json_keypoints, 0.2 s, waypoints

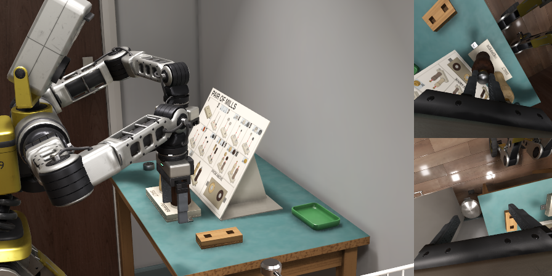R 301 -379 164, 0 0 -100, 0 100 0, 110. L 410 -66 188, 0 0 -100, -66 75 0, 24. Base. Camera -79 -1690 773, 32 90 -31, 94 -34 -2
{"right": {"points": [301.2, -379.2, 284.0, 301.2, -444.2, 164.0, 301.1, -314.2, 164.0]}, "left": {"points": [410.1, -66.3, 308.1, 395.8, -50.0, 188.1, 424.5, -82.8, 188.2]}, "base": [0.0, 0.0, 0.000]}

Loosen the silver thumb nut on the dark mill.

{"right": {"points": [301.4, -379.1, 284.0, 301.5, -444.1, 164.0, 301.3, -314.1, 164.0]}, "left": {"points": [410.1, -66.2, 307.1, 394.4, -60.0, 187.1, 425.9, -72.6, 187.1]}}
